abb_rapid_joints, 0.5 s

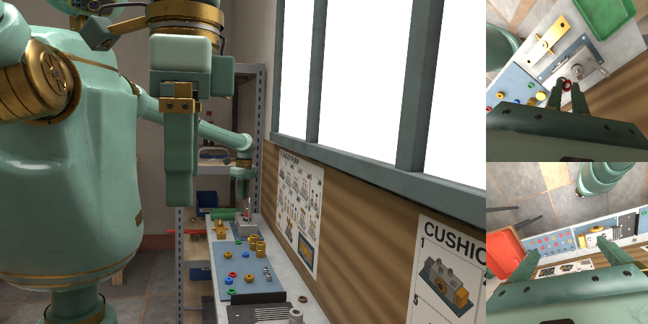R joints 17 137 -17 130 150 -76 40, 276 -401 414, 0 0 -100, 0 100 0, 110. L joints 63 68 -78 70 110 -85 -26, 439 539 138, 0 -1 -100, 79 62 -1, 18. Torso joints 436. Base. Camera 299 -715 480, 11 98 -16, 99 -10 3
T_ROB_R: MoveAbsJ [17.2,136.5,-17.1,130.0,149.9,-76.4,39.5], vmax, fine, tool0;
T_ROB_R: g_MoveTo 110.0;
T_ROB_L: MoveAbsJ [62.9,68.1,-77.8,70.3,109.8,-84.6,-25.6], vmax, fine, tool0;
T_ROB_L: g_MoveTo 17.7;
Set_torso [435.6];
Set_base [0.0,0.0,0.0];

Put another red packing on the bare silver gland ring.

T_ROB_L: MoveAbsJ [61.9,63.2,-76.4,58.2,109.9,-83.2,-35.0], vmax, fine, tool0;
T_ROB_L: g_MoveTo 15.6;
Set_base [-0.1,-0.1,0.0];
